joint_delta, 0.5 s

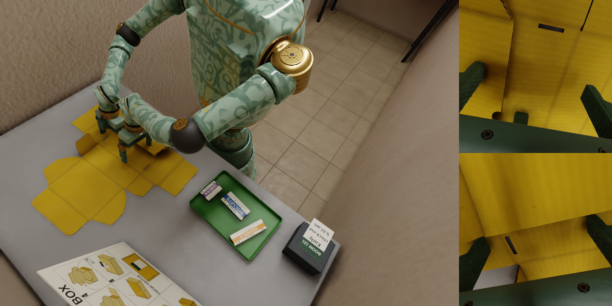R joints 46 35 -65 95 68 -88 62, 475 -172 17, 23 7 -97, -30 95 0, 109. L joints 79 -1 -110 81 88 -86 44, 430 -42 47, 20 6 -98, 93 30 21, 110. Torso joints 361. Base. Camera 539 543 876, -40 -38 -84, -78 61 9

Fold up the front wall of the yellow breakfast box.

R494485488475483505490501 L509523489629515468610500 T499 B500500500
